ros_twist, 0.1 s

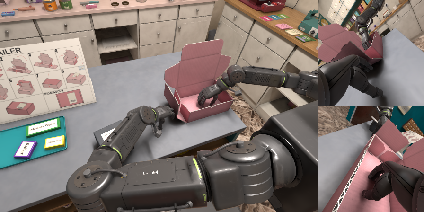R 472 -44 15, 0 0 -100, 18 98 0, 33, tips 12 16 104, 17 60 105, 3 63 105, -11 62 102, -24 64 91. L 426 198 37, 10 -25 -96, -38 89 -27, 58, tips 13 -3 106, 18 -72 105, 3 -76 105, -11 -77 102, -23 -80 90. Base. Camera 3 441 685, 60 -28 -75, -37 -93 5

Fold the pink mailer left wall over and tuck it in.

right_twist: {linear: {x: 0.000, y: 0.000, z: 0.000}, angular: {x: 0.00, y: 0.00, z: 0.00}}
right_gripper: {position: 0.031}
right_thumb: {thumb_x: 0.000, thumb_y: 0.000, thumb_z: 0.000}
right_index: {index_x: 0.006, index_y: 0.022, index_z: -0.006}
right_middle: {middle_x: 0.000, middle_y: 0.000, middle_z: 0.000}
right_ring: {ring_x: 0.000, ring_y: 0.000, ring_z: 0.000}
right_little: {little_x: 0.000, little_y: 0.000, little_z: 0.000}
left_twist: {linear: {x: 0.044, y: -0.062, z: 0.031}, angular: {x: -0.48, y: -0.12, z: -0.21}}
left_gripper: {position: 0.053}
left_thumb: {thumb_x: 0.004, thumb_y: -0.024, thumb_z: 0.006}
left_index: {index_x: -0.005, index_y: 0.010, index_z: 0.001}
left_middle: {middle_x: 0.000, middle_y: 0.032, middle_z: 0.002}
left_ring: {ring_x: 0.002, ring_y: 0.029, ring_z: 0.002}
left_little: {little_x: 0.003, little_y: -0.017, little_z: 0.006}
cmd_vel: {linear: {x: 0.000, y: 0.000}, angular: {z: 0.00}}
